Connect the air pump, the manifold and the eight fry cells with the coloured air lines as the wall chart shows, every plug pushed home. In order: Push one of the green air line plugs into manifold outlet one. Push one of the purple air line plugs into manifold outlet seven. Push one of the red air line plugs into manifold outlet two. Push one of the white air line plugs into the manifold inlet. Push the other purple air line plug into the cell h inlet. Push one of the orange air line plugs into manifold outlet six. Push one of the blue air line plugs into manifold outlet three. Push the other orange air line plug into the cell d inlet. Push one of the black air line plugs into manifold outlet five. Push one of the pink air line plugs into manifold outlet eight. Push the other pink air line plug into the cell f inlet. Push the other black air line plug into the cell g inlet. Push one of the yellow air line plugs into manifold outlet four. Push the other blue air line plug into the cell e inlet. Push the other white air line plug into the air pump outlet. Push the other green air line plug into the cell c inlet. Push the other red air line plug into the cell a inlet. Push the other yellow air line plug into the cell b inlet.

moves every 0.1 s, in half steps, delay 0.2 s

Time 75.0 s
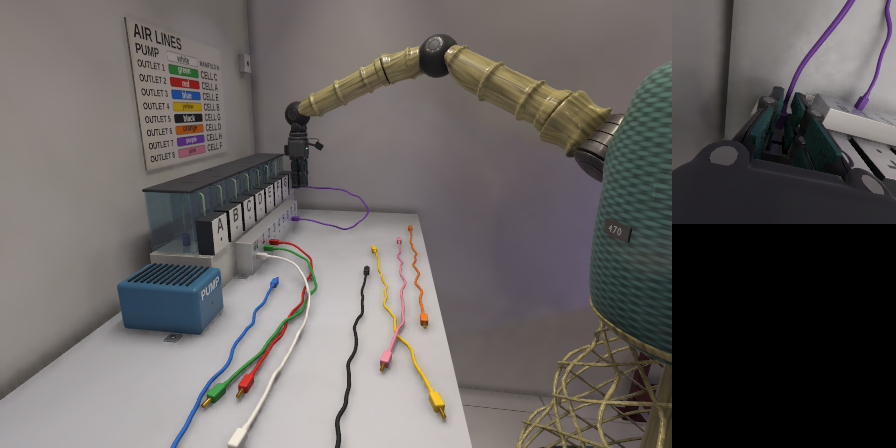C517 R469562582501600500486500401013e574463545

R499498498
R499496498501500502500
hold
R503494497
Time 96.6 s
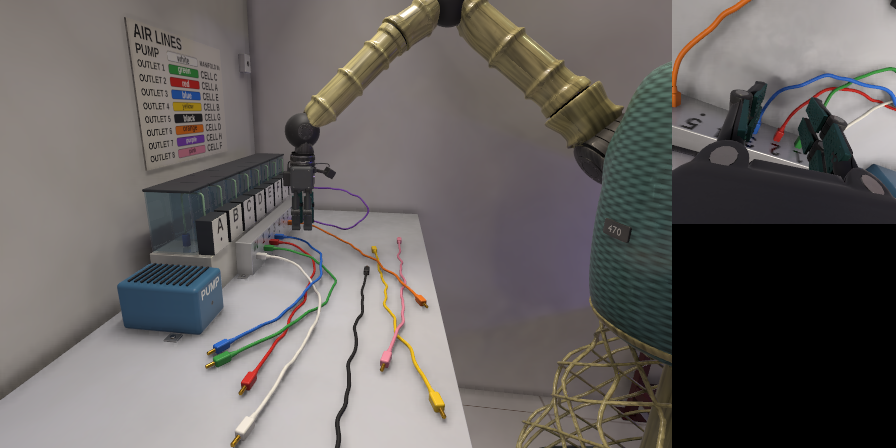C517 R482570487499600500503500400060e570436510

R572504430499442498500
R570502431499438498500
R570504431500436497500
R572506430499436498500
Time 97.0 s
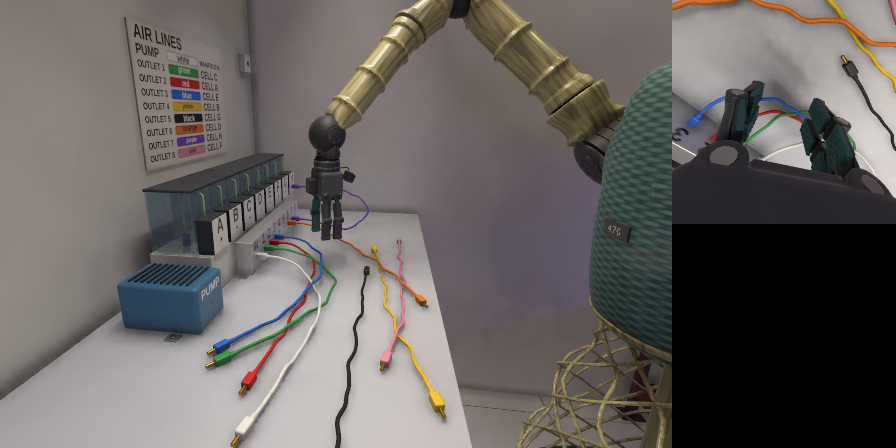C517 R496572474499600500539500408060e576431510

R569504430500434500500e509498508
R569504432500434500500
R570504431499434498500
R570504431499436498500
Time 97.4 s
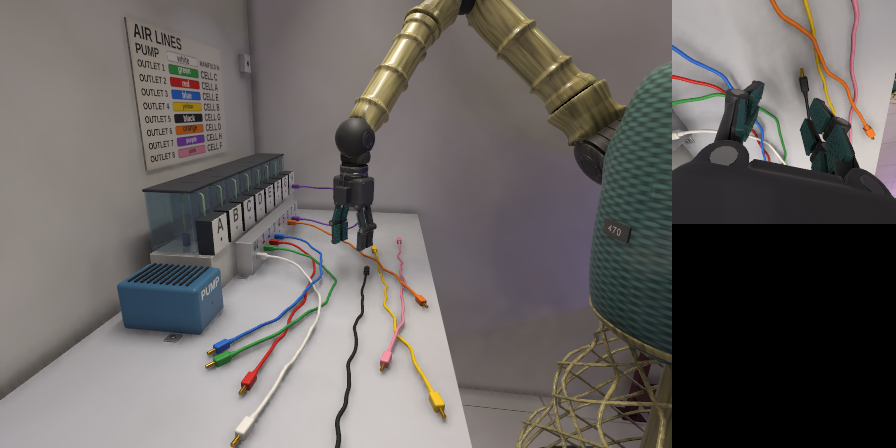C517 R514573457499600501583501444060e578429511

R570506431499440498500
R570506431499442498500e490502488
R570504431499446498500e489502483
R567504434499452498500e488498476
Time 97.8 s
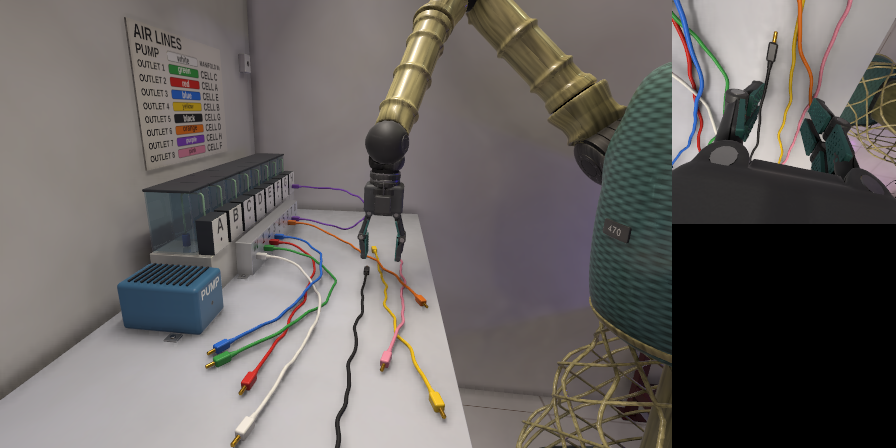C517 R527574444499600500599501483060e578428508

R558504441500458500500e487500475
R545502454500466500500
R525502477499482498500
hold
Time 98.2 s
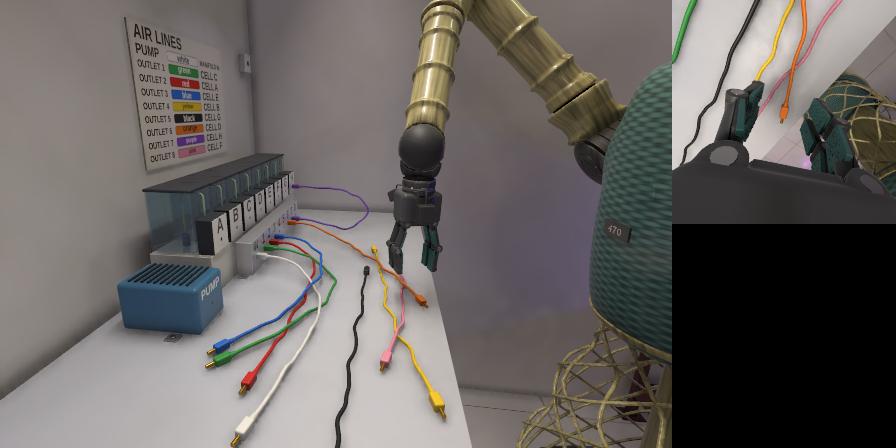C517 R543575429499600501597501524060e576427502

R500500500499500498500
hold
R499502498500500500467
R499520498
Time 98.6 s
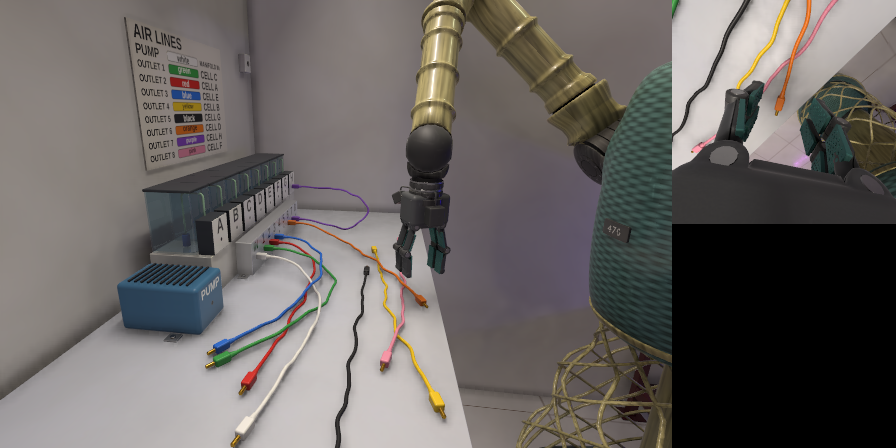C517 R545575427500600500596500529060e575427501

R496540498
R496552498
R497554500
R500542500
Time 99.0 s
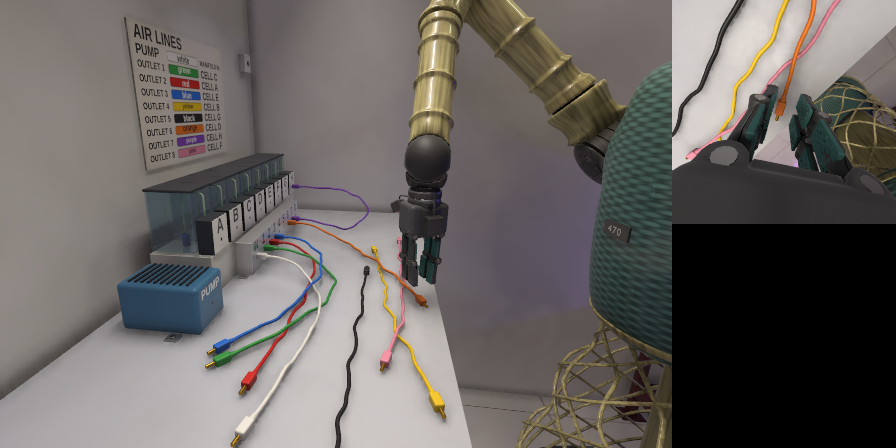C517 R545579427500600500596500529027e572429498

R500526500e483512486
R503512500
R501504502
R500504500500500500473
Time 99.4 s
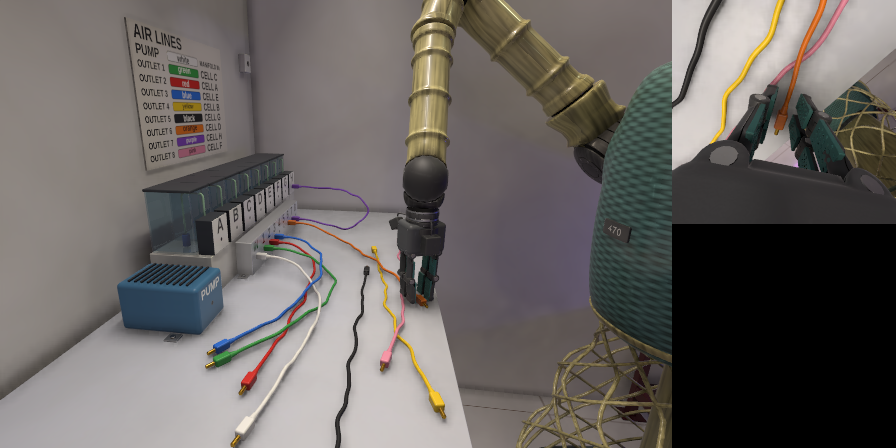C517 R544589427500600500596500529027e566432492

R500502500
hold
hold
hold
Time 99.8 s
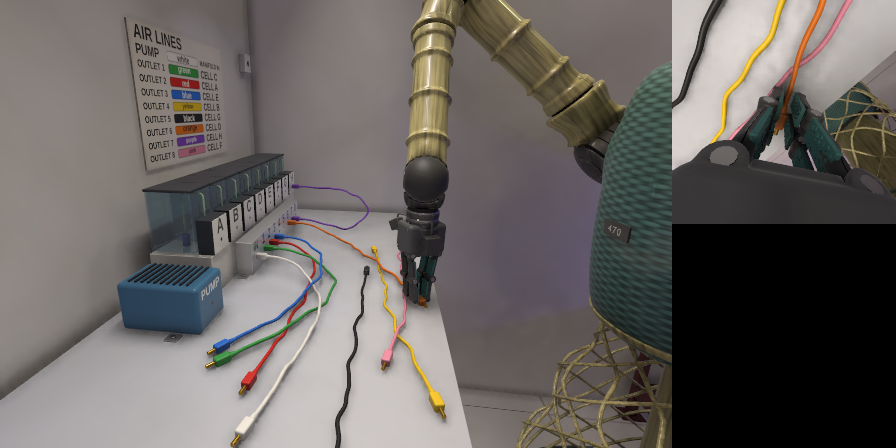C517 R544589427500600500596500530013e566432492

hold
R501474502
R498446504500504500500
R483428520500516500500
R463428536500528500500e549484571
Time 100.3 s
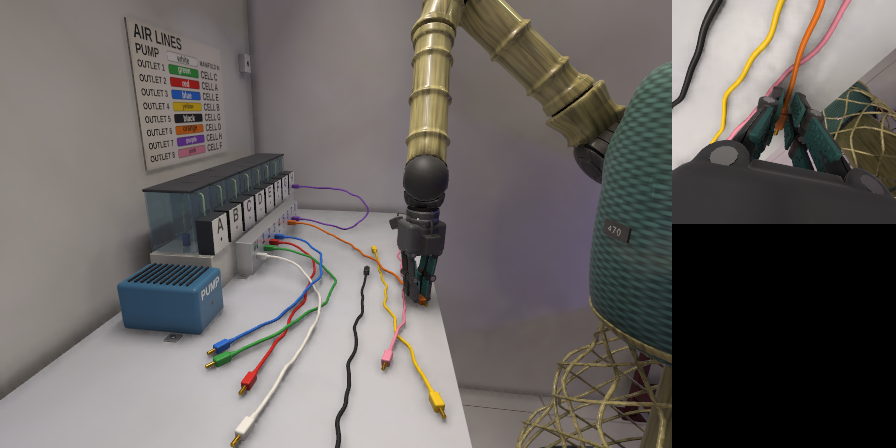C517 R544587427500600500596500529013e567432493

R444444555499538498500e541494568
R434462565500546497500e531498550
R430472569502552499500e524498535
R428476570503556500500e519496523
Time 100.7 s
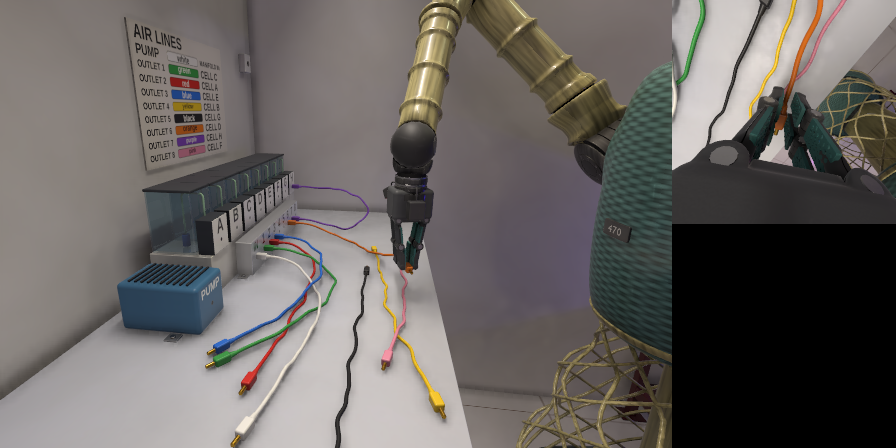C517 R539574433499600499599501515013e577428507

R430478572501560502500e517494514
R430478572501562502500e514492507
R430476572503564500500e508494501
R428478570503566500500e503494495
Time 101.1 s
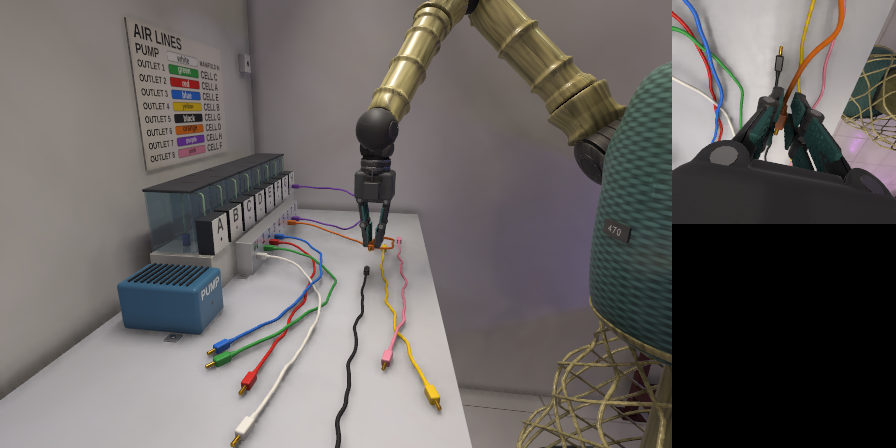C517 R521567450500600499595499468013e582428514

R427478571501566502500e501496492
R428476570501566502500e497496490
R430478569501564502500e493500488
R430478569501560502500e488502486
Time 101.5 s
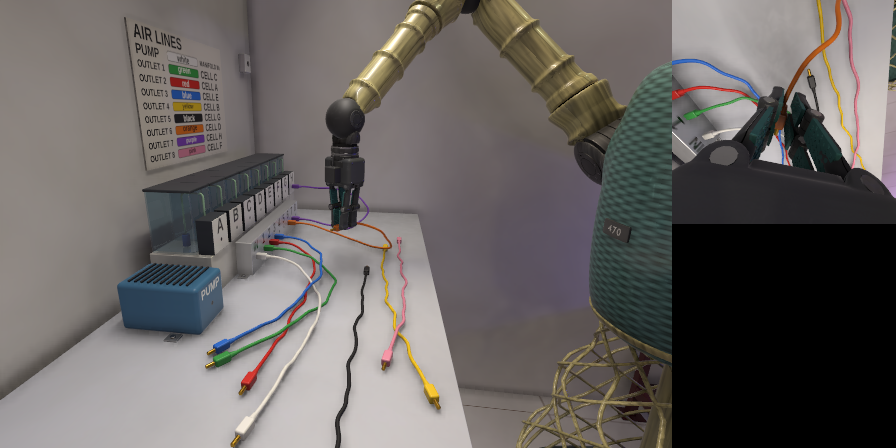C517 R505562466500600499567499426013e583427515

R431478570502558499500e484506487
R430478572502556499500e480510488
R428480570501550502500e475516492
R426486567501544502500
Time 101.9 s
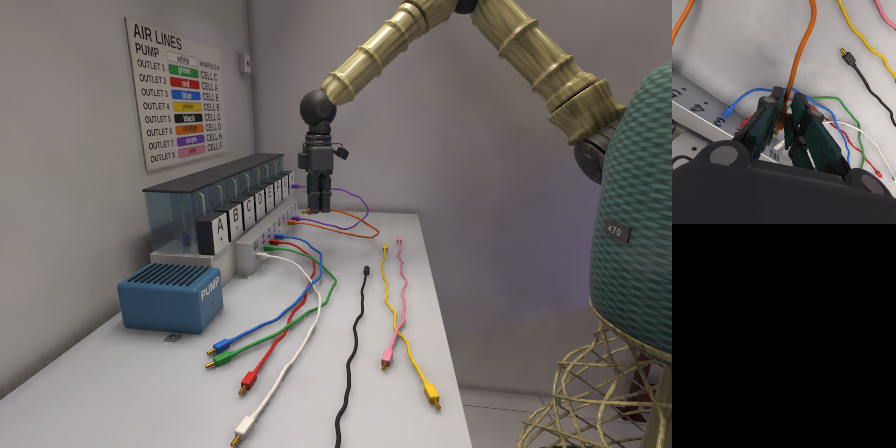C517 R489557482501600499525499403013e581428513

R427508553501534502500
R431528536501524502500
R446536519501512502500
R465532508501504502500
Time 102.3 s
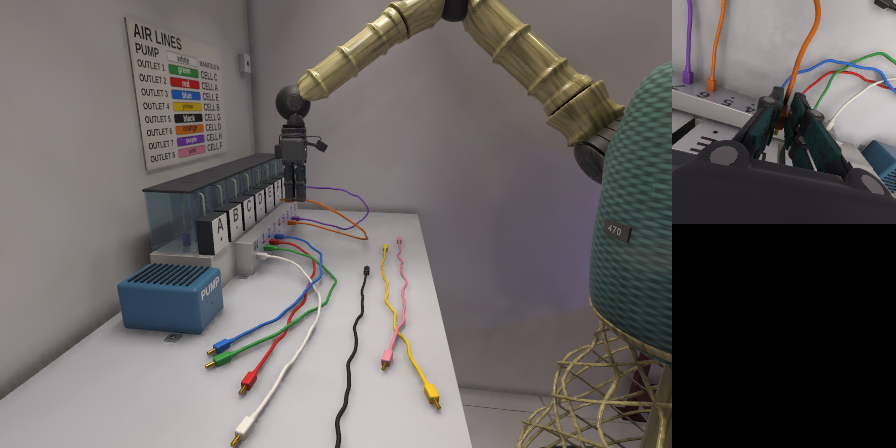C517 R475554495501600499494499400013e573434511

R486518502
hold
hold
hold
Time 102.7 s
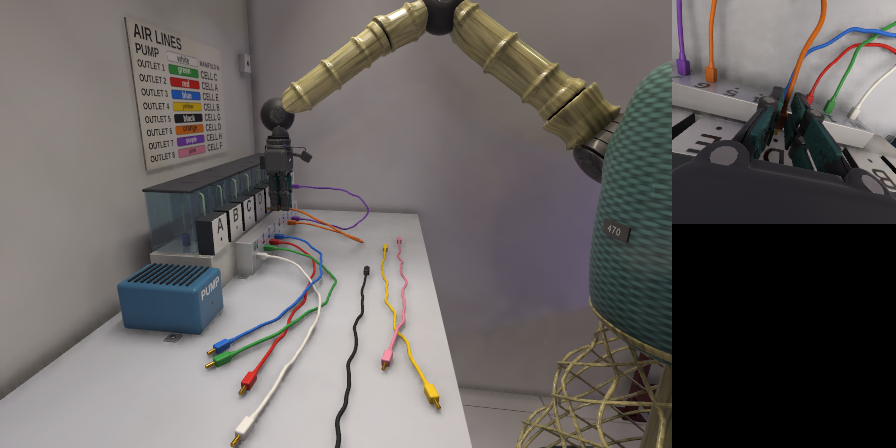C517 R464561499501600500485500401013e566440510

hold
R492500496
R483500496
R482502497
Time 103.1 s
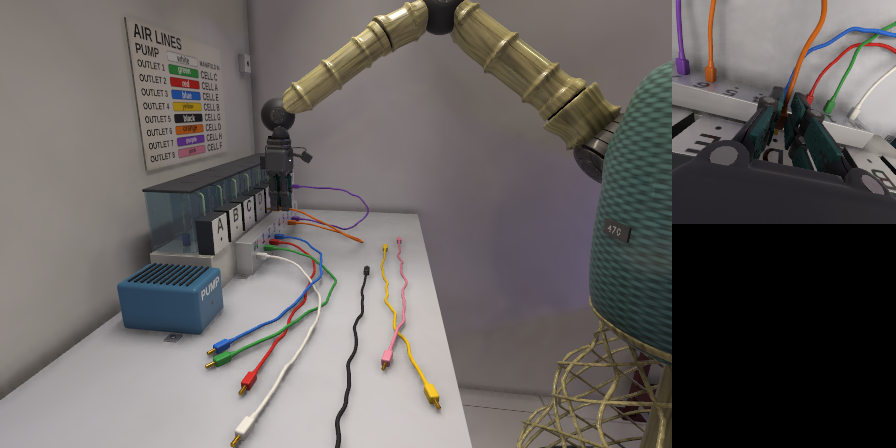C517 R464562499500600500486500401013e566440510

R484504500
R488502502
R493498501
R494498499
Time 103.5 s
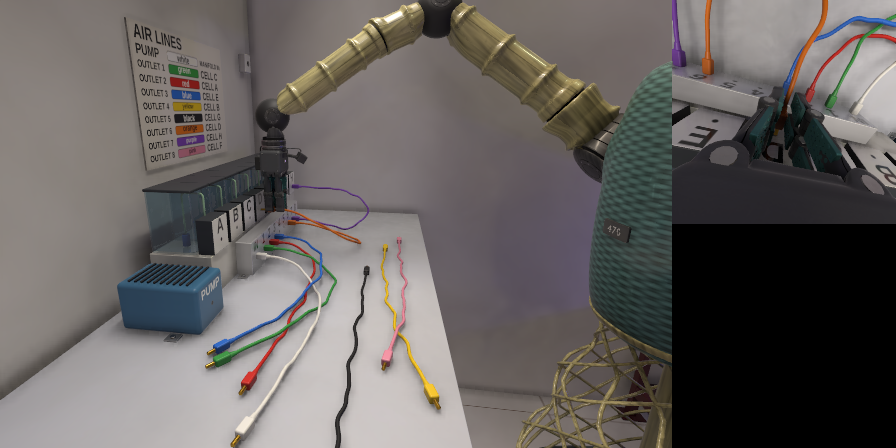C517 R461562499500600500486500401013e563443509

hold
hold
R492500499
R486500502
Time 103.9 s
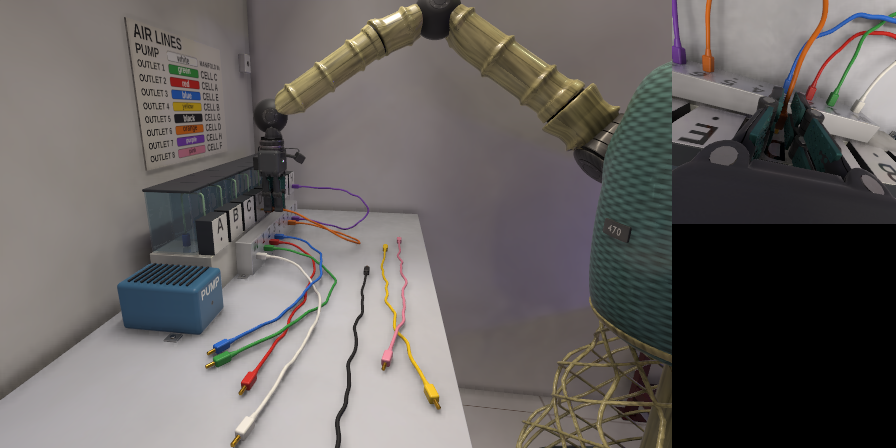C517 R460562499500600500486500401013e563443508

R480500501
R478500502
R478500502
hold
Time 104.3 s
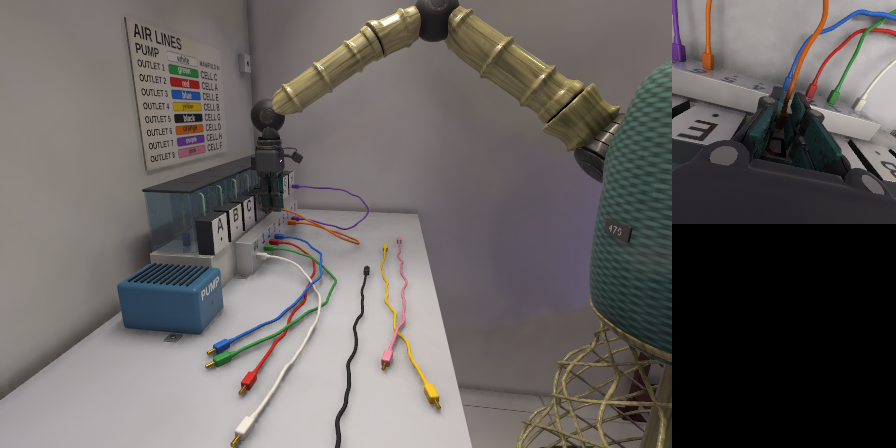C517 R459562499501600500486500401013e561445508

hold
R490500503e506496508
R498500501502500506511e512490508
R500500500501500504500e508492504
hold
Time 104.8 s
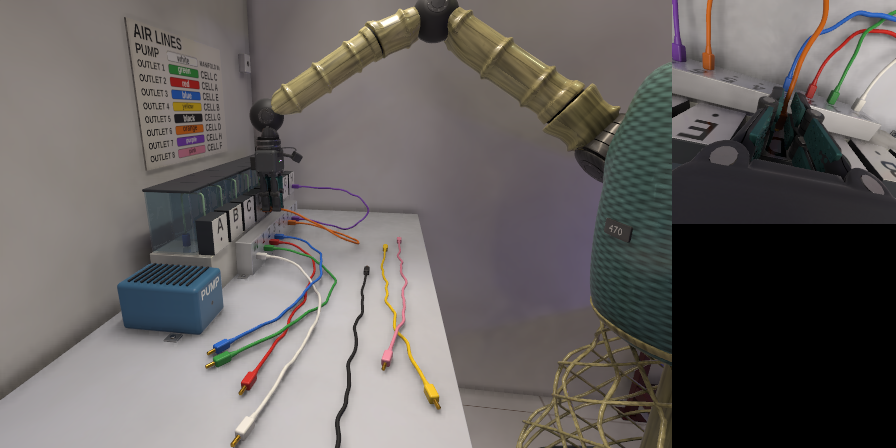C517 R459562499502600500486500401013e561445509

R502498499
hold
R504506502501500504500
R504514502501500507476
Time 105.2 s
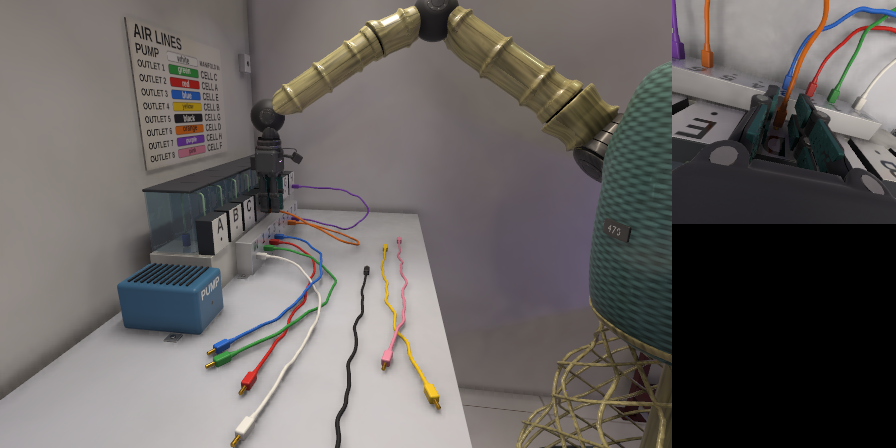C517 R458562499500600500486500401024e562444509

R503510497
hold
hold
hold
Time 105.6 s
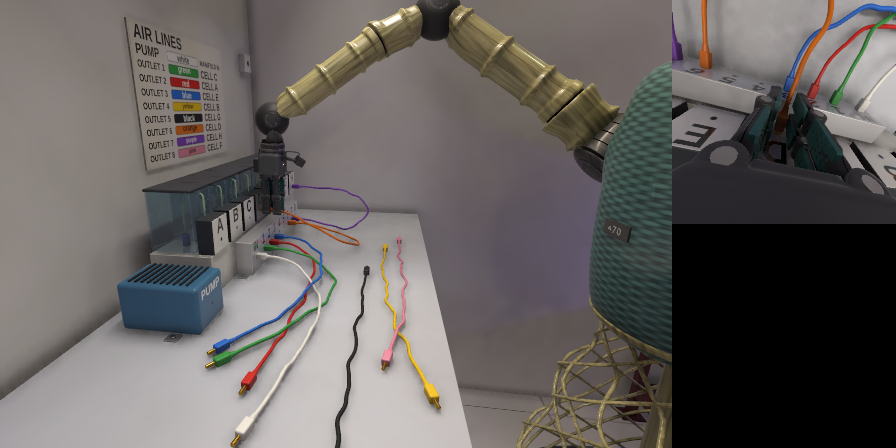C517 R459564499497600500486500401014e563444509

hold
R493498501500500497500
R487496500499500493500
R481496503498500491500
R480496504498500491500
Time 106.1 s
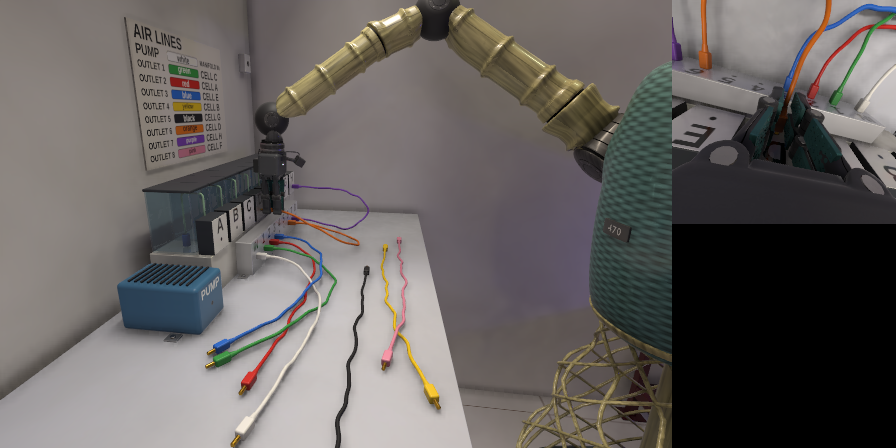C517 R459564499499600500486500401013e562444509

R484498503
R488500502501500504500
R488502502503500513500
R487506503504500517500
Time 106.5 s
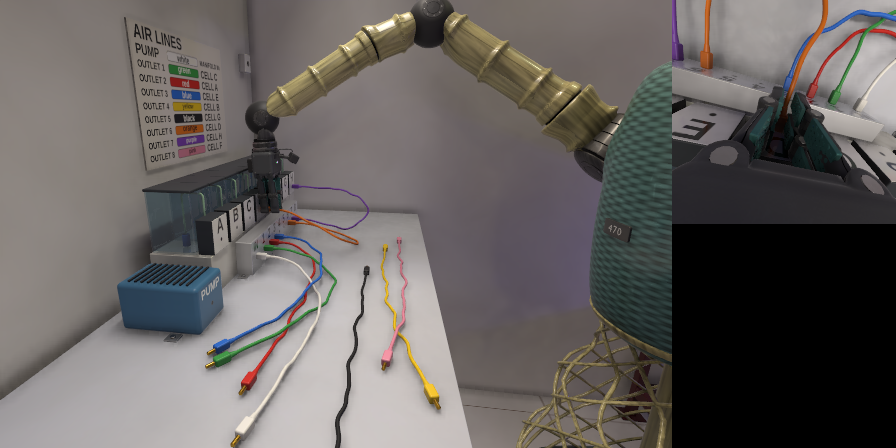C517 R457563499506600499486500401013e559448509

R486502502501500510500
R484498503500500500500
hold
hold
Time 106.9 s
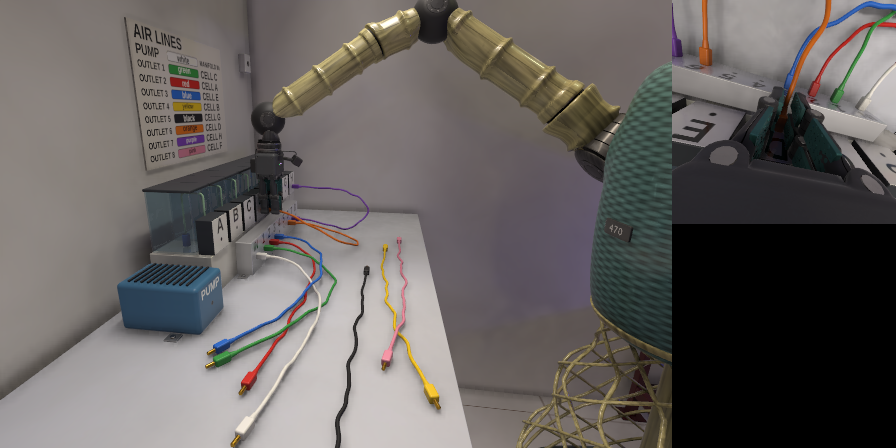C517 R457564499500600500486500401013e561446509

hold
R490500501
R497500500501502504515
hold
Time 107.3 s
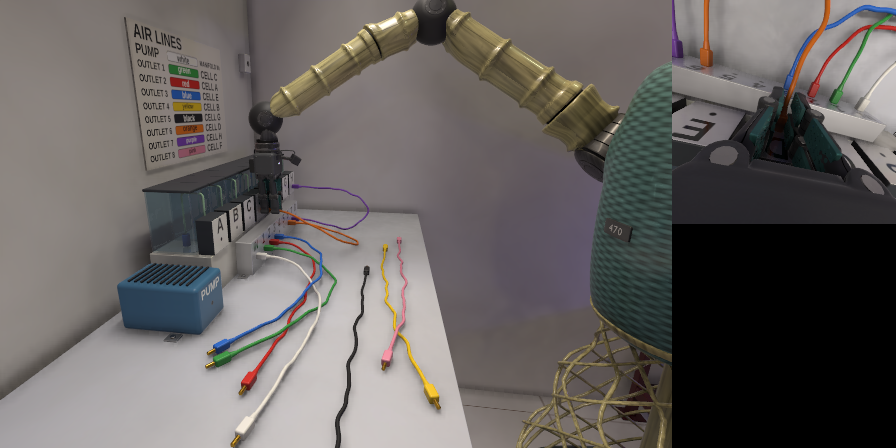C517 R457564499502600500486500401013e560447508

hold
hold
R504494499
R516478497
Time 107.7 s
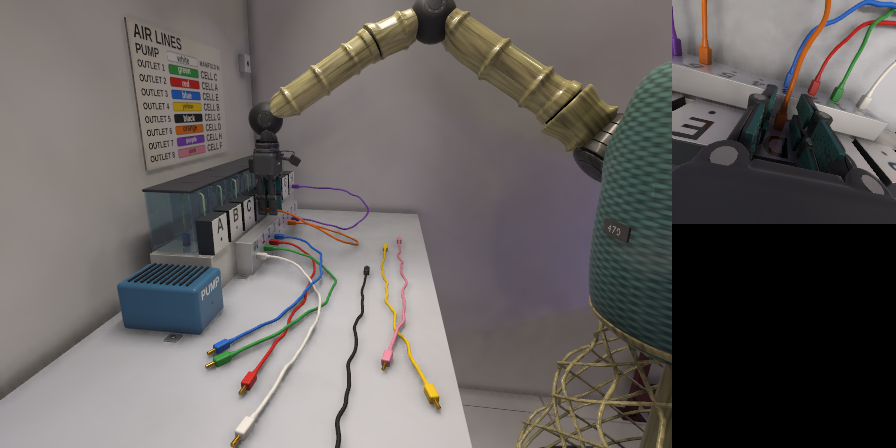C517 R457564499500600500486500401028e560446508

R532458494
R556448490
R575452484500502500500e563442513
R579472473499514498500
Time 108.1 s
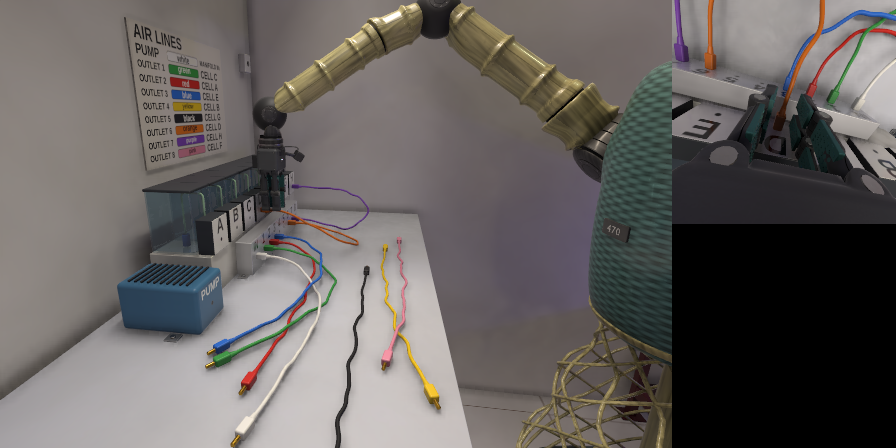C517 R460559499500600500485500401028e564441508

R577490462499528498532
R573500450500538497500
R571500441500546497500
R569500440500554500500
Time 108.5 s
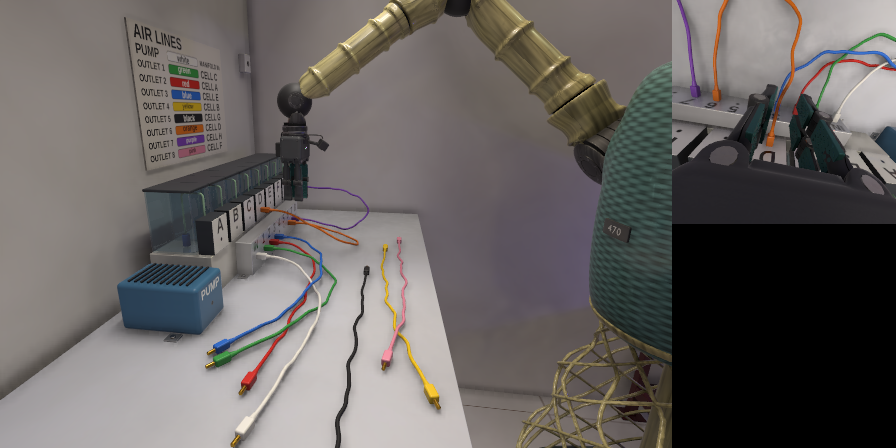C517 R477553493499600500475500403031e577428507

R566502442500558500500
R565502441499560498500
R565504441499562498500e527464420
R565512441499564498500e522470417
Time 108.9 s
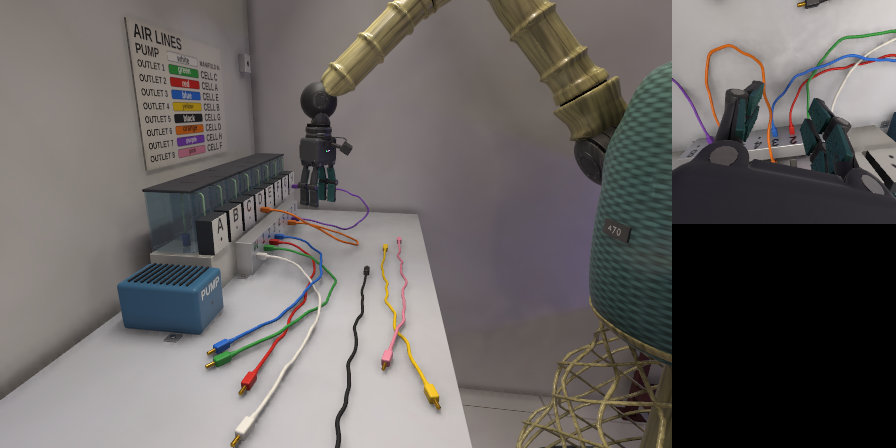C517 R493553481499600500439500421060e583417491

R562522443499564498500e516478413
R557534447499560498500e508490416
R554546450499558498500e499498420
R551554455500554500500e490506428
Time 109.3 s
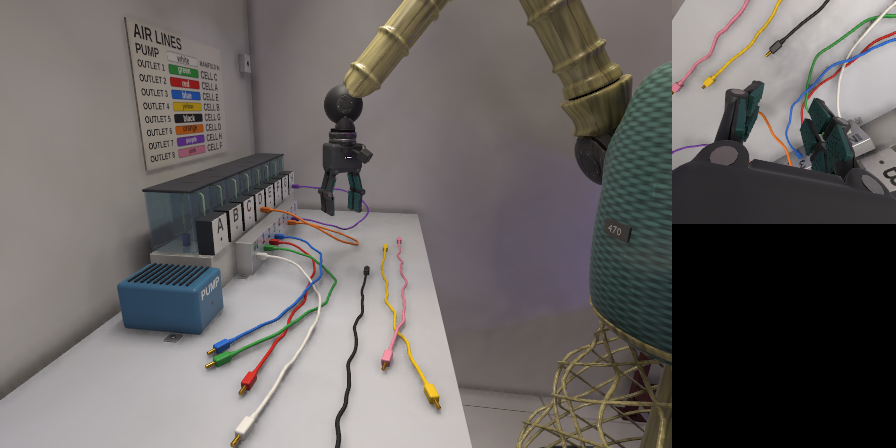C517 R505555470499600500411500454060e589410472

R545560460500548500500
R533558470499542498500
R522550482499534498500
R509528492500520500500
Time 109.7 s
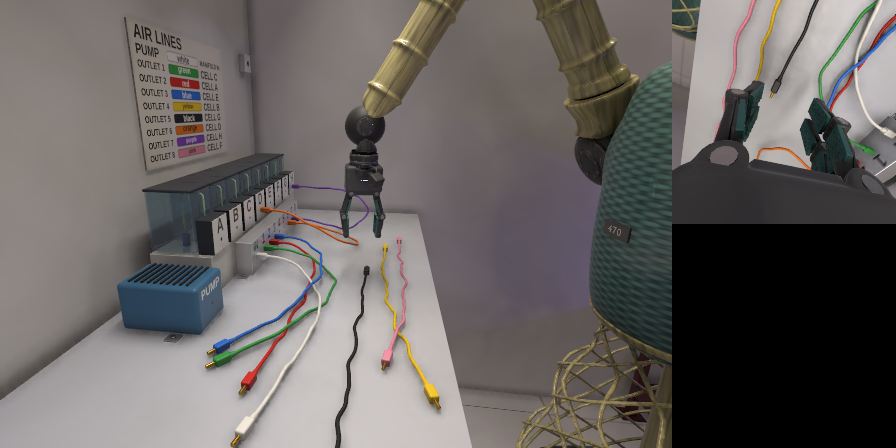C517 R518568458500600500400500500060e587411455

hold
hold
hold
R499524498500498500467
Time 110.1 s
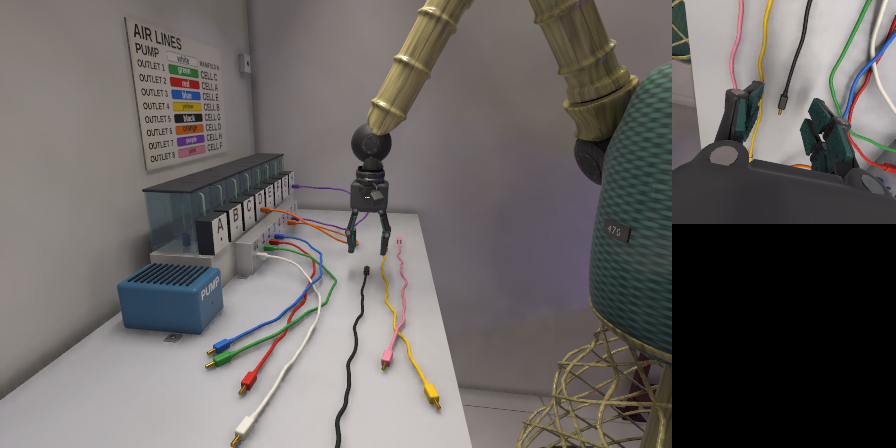C517 R521575456500600500401500517060e583414450

R497546497500496500500
R496560495500496500500
R497560497500496500500
R502548499
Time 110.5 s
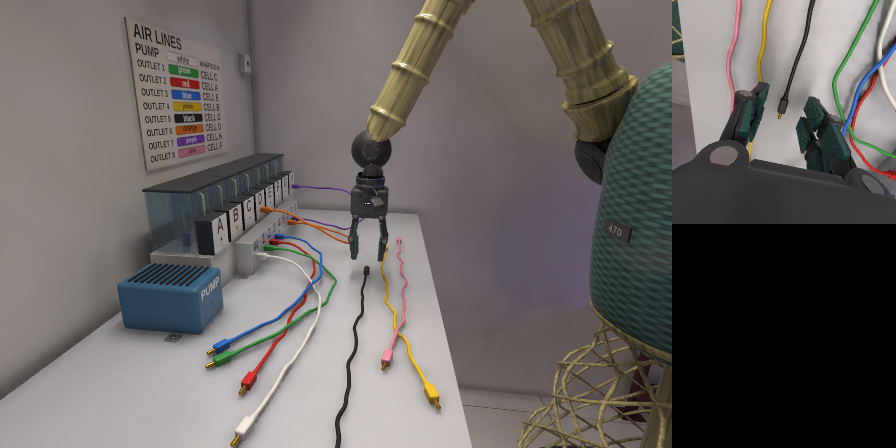C517 R521578455500600500401500516048e579417450

R502532499
R500516500
hold
R500506500500500500490
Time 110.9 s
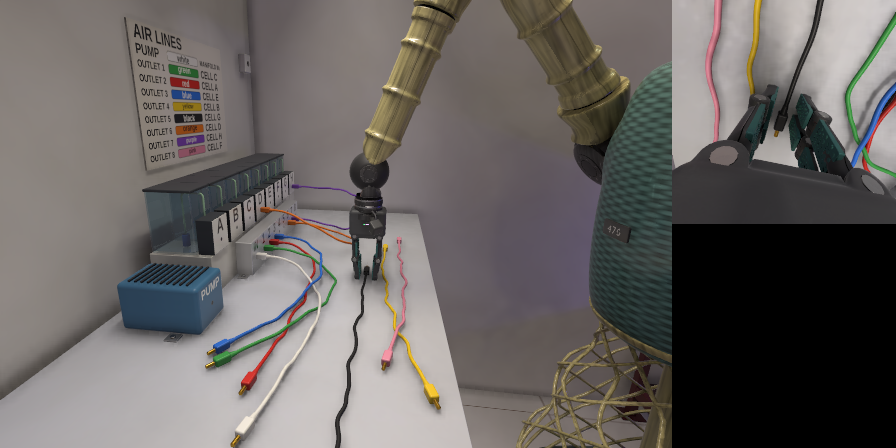C517 R521590455500600500401500514027e571424451

R500506500500500500490
R500506500500500500490
R500504500500500500491
R500504500500500500484
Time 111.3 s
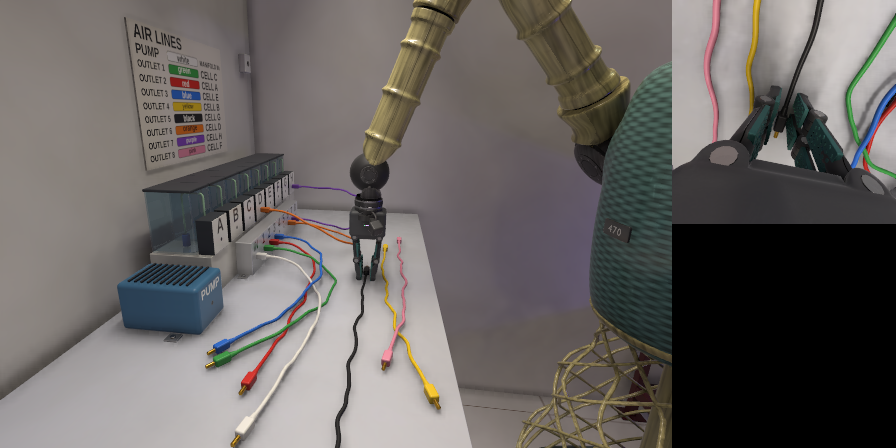C517 R520591455500600500401500513018e571424451

hold
hold
hold
R500478500
R500448500
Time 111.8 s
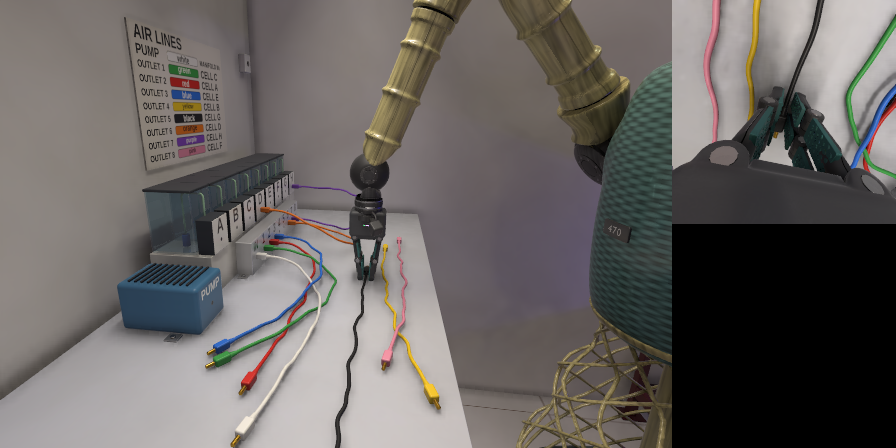C517 R520591455500600500401500513013e571424451

R500418503500490500500
R496404508500478500500e568446522
R484402524500468500500e564452543
R474410540500464500500e552462556
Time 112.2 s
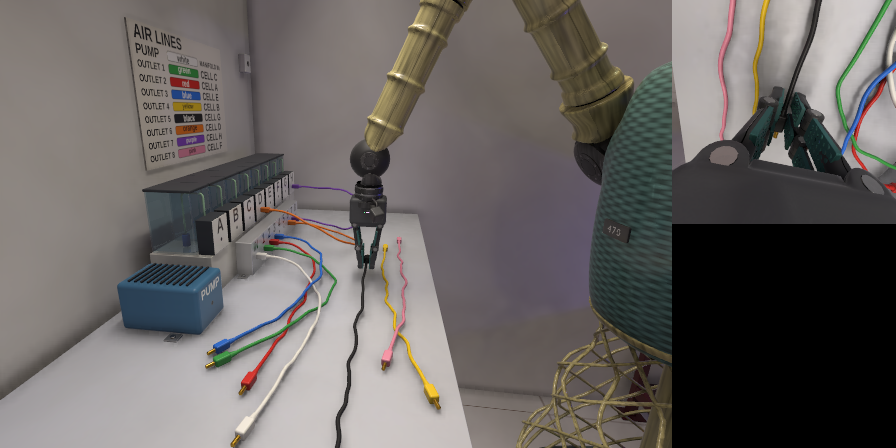C517 R520583455500600500401500512013e578418451

R465420555502460499500e536476569
R460434567502456499500e521488579
R453456578500454500500
R447476583500452500500
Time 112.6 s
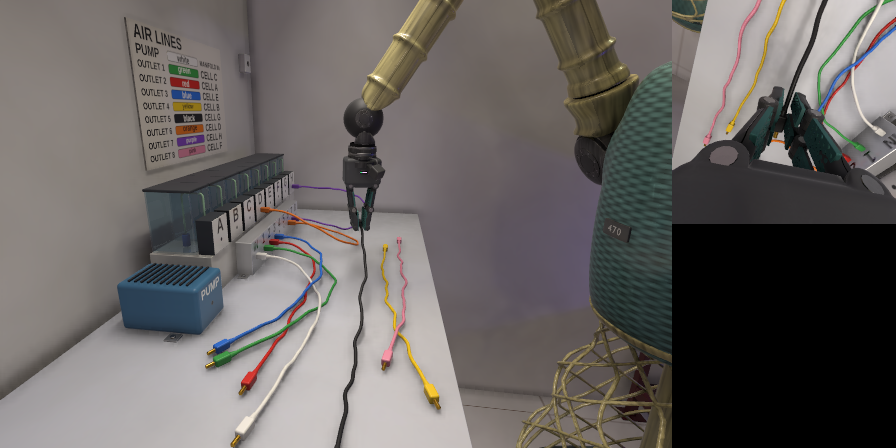C517 R515560463500600500401500483013e590409463

R444490589502448499500
R444498589503448500500
R445500587501450502500
R445500587501450502500e484544599
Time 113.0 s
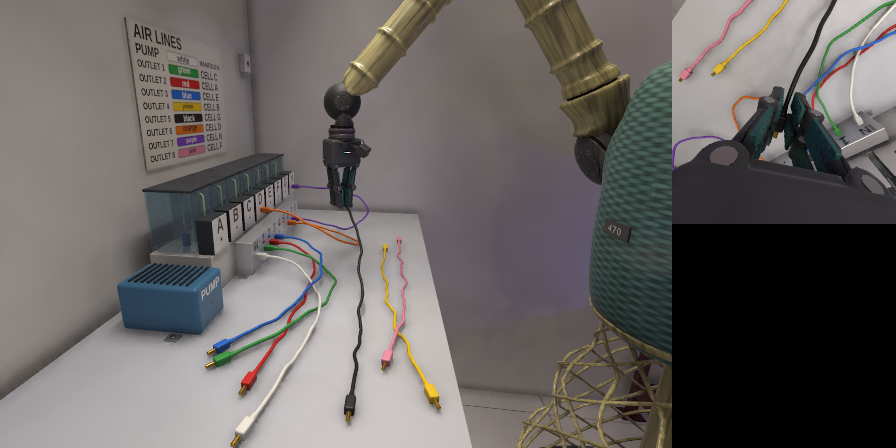C517 R504554482501600500415500448013e589412484

R444500589501450502500e485548598
R445504590500450500500e484550587
R447512583500454500500e479554578
R452528577501458502500
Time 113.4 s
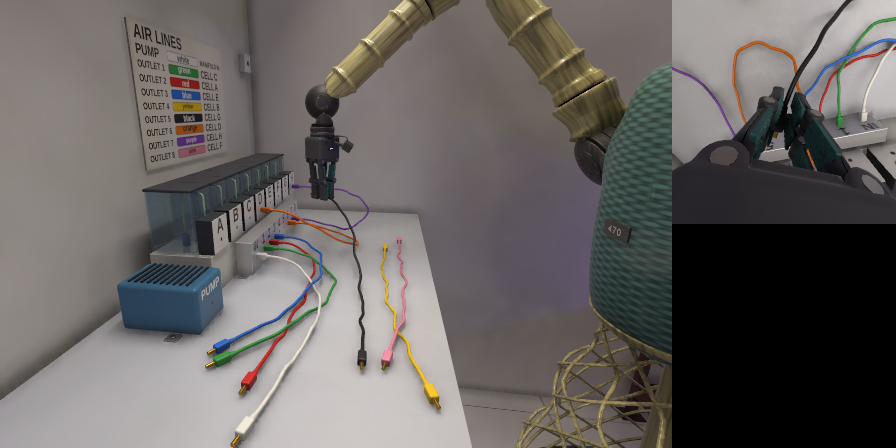C517 R491554501500600500441500419013e585421506

R464558553501460502500
R479586528501466502500
R485594507501474502500
R486586499501480502500
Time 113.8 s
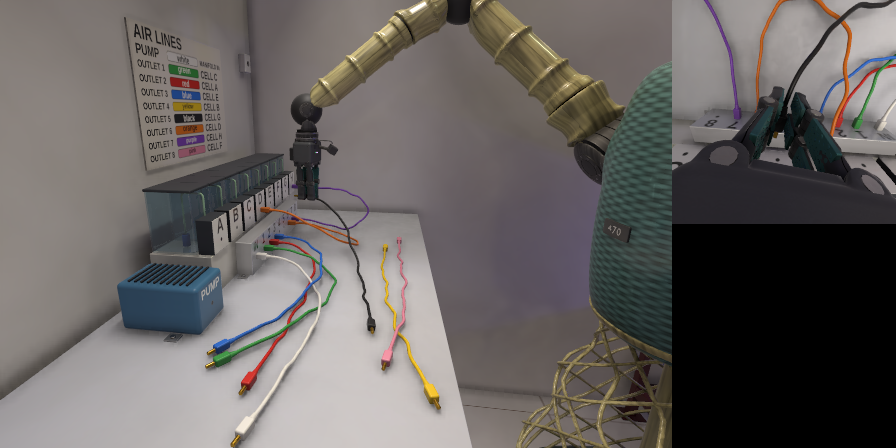C517 R481558517501600500468500405013e579434521

R486566499e468544511
R486546499e478532508
R493522498e488514502
Re496502498
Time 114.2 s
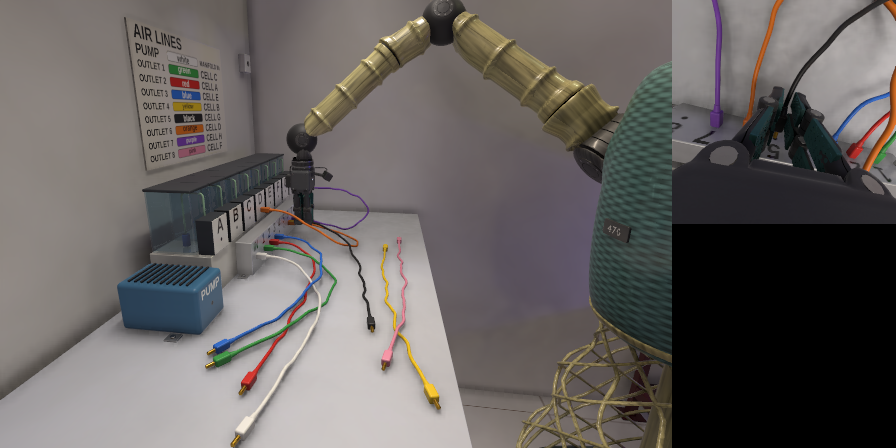C517 R477579520501600501486501401013e570446524

hold
hold
hold
R492500496
